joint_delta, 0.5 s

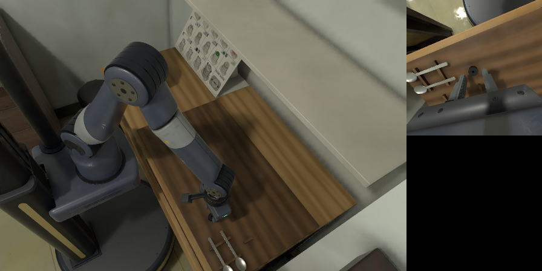R joints 53 39 99 1 41 -49, 309 -327 54, 1 -1 -100, 7 100 -1, 38. Torso joints 453. Base. Camera 69 -564 907, 35 48 -80, 86 -51 7

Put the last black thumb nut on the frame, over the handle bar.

R501532500500469506504 B500500500
